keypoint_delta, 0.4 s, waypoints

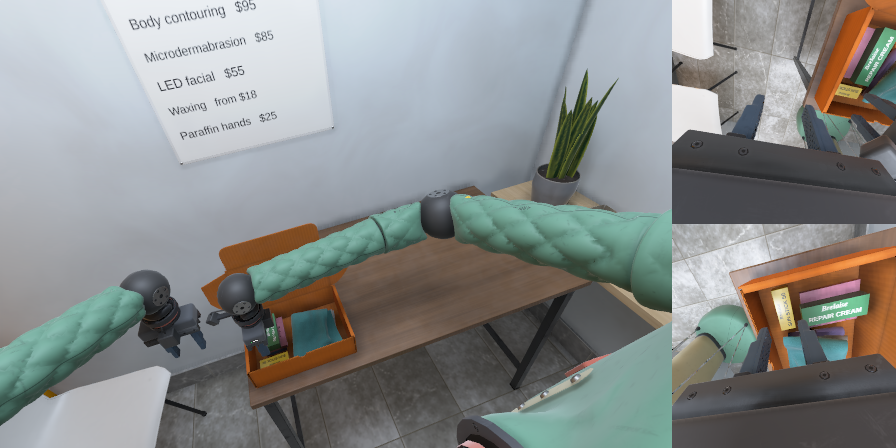R -273 734 431, 0 100 1, -30 -1 95, 36. L -427 661 391, 0 100 0, 96 0 29, 50. Base. Camera 856, -7 64 77, 99 12 0

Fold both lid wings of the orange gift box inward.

R601443534500499498500501498 L499466511496500477501500524 B500500500
